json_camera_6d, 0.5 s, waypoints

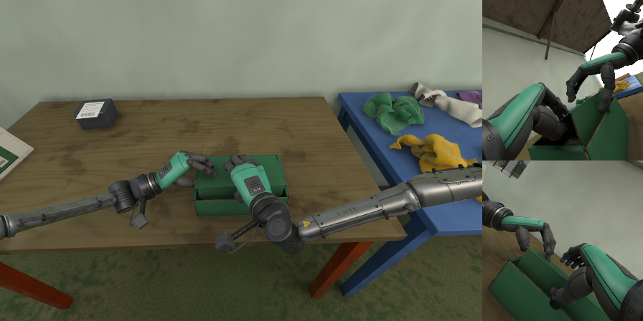R -21 54 564, -27 10 96, -29 -96 2, 58, tips 16 11 125, 21 84 126, 4 85 125, -12 85 121, -27 87 109. L -76 33 585, 81 13 57, -40 84 38, 4, tips 15 -26 124, 21 -46 124, 4 -45 123, -13 -47 122, -28 -49 109. Base. Head 0 40. Camera 1334, 0 -71 -71
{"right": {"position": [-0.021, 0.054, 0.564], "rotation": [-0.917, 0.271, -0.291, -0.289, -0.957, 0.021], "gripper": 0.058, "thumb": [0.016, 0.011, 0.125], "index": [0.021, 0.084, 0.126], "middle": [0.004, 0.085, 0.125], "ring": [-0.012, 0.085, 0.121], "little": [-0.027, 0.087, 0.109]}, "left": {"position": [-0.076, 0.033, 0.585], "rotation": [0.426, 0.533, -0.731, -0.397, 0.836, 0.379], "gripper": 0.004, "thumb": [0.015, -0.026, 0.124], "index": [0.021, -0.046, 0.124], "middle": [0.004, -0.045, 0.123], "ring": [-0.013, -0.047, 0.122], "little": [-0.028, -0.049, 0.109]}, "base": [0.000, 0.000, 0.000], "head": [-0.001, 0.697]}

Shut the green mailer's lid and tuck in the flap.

{"right": {"position": [0.019, 0.050, 0.564], "rotation": [-0.991, 0.093, -0.098, -0.115, -0.961, 0.253], "gripper": 0.042, "thumb": [0.010, 0.019, 0.124], "index": [0.021, 0.084, 0.126], "middle": [0.004, 0.085, 0.125], "ring": [-0.012, 0.085, 0.121], "little": [-0.027, 0.087, 0.109]}, "left": {"position": [-0.075, 0.040, 0.588], "rotation": [0.416, 0.541, -0.731, -0.426, 0.826, 0.369], "gripper": 0.000, "thumb": [0.012, -0.055, 0.113], "index": [0.019, -0.035, 0.119], "middle": [0.006, -0.029, 0.111], "ring": [-0.013, -0.048, 0.121], "little": [-0.027, -0.049, 0.109]}, "base": [0.000, 0.000, 0.000], "head": [0.001, 0.698]}
